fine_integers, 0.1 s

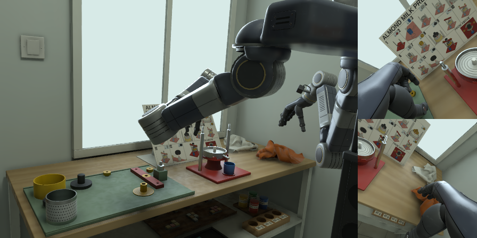R 416 -348 222, 0 0 -100, 100 0 0, 96, tips 15 -12 123, 21 106 124, 4 106 125, -13 107 122, -28 104 102. L 539 88 202, 1 0 -100, -100 -4 -1, 26, tips 15 -18 124, 15 -75 126, 7 -44 74, -10 -40 66, -21 -39 59. Base. Camera -409 696 452, 85 -49 -18, -49 -87 6
41558,-34773,22207,-22194,-22205,24,9600,1495,-1203,12307,2111,10564,12424,395,10632,12533,-1255,10668,12163,-2815,10435,10223,53940,8774,20217,-22570,21745,-113,2648,1495,-1808,12431,1539,-7546,12576,663,-4366,7398,-956,-3984,6598,-2139,-3893,5949,0,0,0

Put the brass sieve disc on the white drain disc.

41557,-34765,22226,-22203,-22210,41,9600,1492,-1200,12307,2113,10562,12425,393,10631,12533,-1256,10666,12164,-2816,10434,10224,52639,13242,17660,-22469,21839,33,2635,1503,-1816,12432,1543,-7551,12575,664,-4372,7357,-960,-3980,6590,-2122,-3888,5955,-11,11,-2
